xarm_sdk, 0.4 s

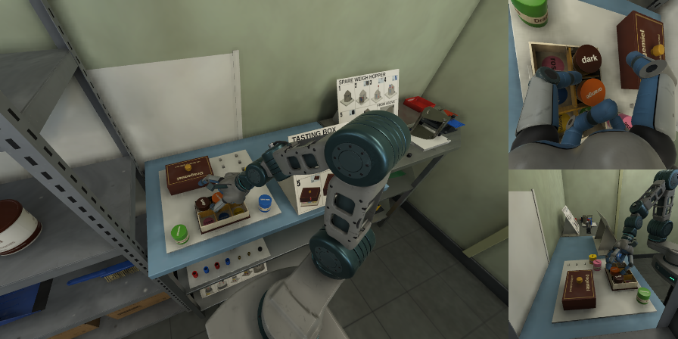R 485 21 64, 48 39 -79, 62 -78 0, 59, tips 0 -40 158, 83 0 158, 0 38 158, 24 0 98. Base. Camera 27 125 672, 62 -33 -71, -47 -88 1
arm.set_servo_cartesian([485.2, 21.0, 64.4, -179.7, -38.1, 38.3])
arm.set_gripper_position(313)
arm.move_thumb(0.0, -39.6, 157.6)
arm.move_index(82.9, 0.0, 157.6)
arm.move_middle(0.0, 38.4, 157.7)
arm.move_ring(23.8, 0.0, 98.1)
base.move(0.0, 0.0, 0.0)

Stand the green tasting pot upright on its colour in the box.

arm.set_servo_cartesian([485.3, 20.8, 79.8, -179.7, -38.1, 38.3])
arm.set_gripper_position(312)
arm.move_thumb(0.0, -39.2, 157.8)
arm.move_index(82.2, 0.0, 157.4)
arm.move_middle(0.0, 39.2, 157.9)
arm.move_ring(23.7, 0.0, 98.9)
